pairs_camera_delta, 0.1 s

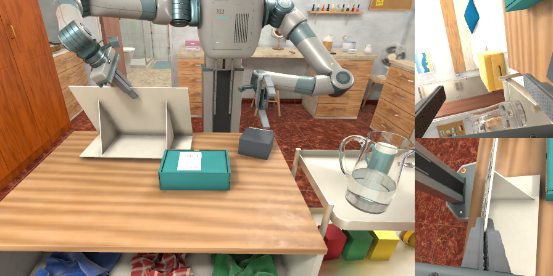R -264 -158 927, 43 50 75, -3 84 -54, 3. L 223 -100 933, -2 62 -78, 0 78 62, 128. Base. Camera 547, 1 -88 -47

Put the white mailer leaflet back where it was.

R: position x=+6 y=+12 z=+2 rotation rx=+0.2 ry=-0.5 rz=-0.2 grip=-2 | L: position x=-1 y=-1 z=+0 rotation rx=-0.1 ry=+0.0 rz=+0.0 | base forward=+0 left=+0 turn_left=+0.0
